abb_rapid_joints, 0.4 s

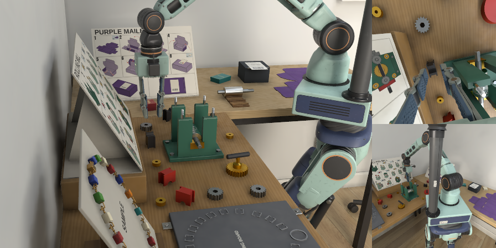R joints -23 47 20 81 -17 56 98, 502 335 115, -1 -1 -100, -77 -63 1, 32. Torso joints 389. Base. Camera -116 1446 633, 37 -83 -41, -91 -42 3
MoveAbsJ [-22.8,46.5,19.8,81.3,-17.3,55.8,97.6], vmax, fine, tool0;
g_MoveTo 31.7;
Set_torso [388.7];
Set_base [0.0,0.0,0.0];

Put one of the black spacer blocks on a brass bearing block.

MoveAbsJ [-25.1,49.2,19.0,80.4,-18.0,52.9,99.3], vmax, fine, tool0;
Set_base [-0.3,0.1,0.0];
